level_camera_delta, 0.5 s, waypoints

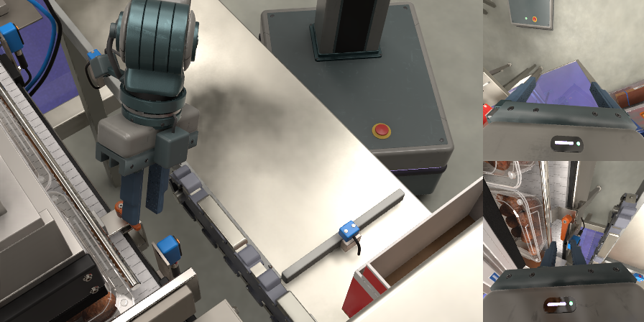R -120 688 362, -15 87 -47, 62 46 63, 27. L 691 466 705, 0 100 0, 100 0 7, 110. Camera 1651, -1 85 52, 100 1 0

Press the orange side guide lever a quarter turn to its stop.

R496537487500499501500 L500500500500500500500
